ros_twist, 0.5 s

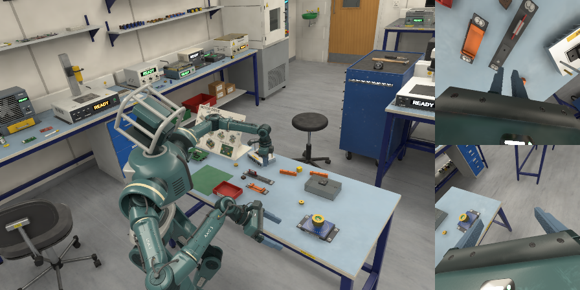R 536 -221 1072, 82 6 -57, 8 -100 0, 110. L 433 478 890, 0 0 -100, 20 98 0, 18. Base. Camera 587 -996 1883, -24 83 -50, 97 21 -12

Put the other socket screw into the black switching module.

right_twist: {linear: {x: 0.000, y: 0.000, z: 0.000}, angular: {x: 0.00, y: 0.00, z: 0.00}}
right_gripper: {position: 0.110}
left_twist: {linear: {x: 0.017, y: -0.052, z: -0.064}, angular: {x: -0.01, y: 0.00, z: -0.52}}
left_gripper: {position: 0.018}
cmd_vel: {linear: {x: 0.000, y: 0.000}, angular: {z: 0.000}}
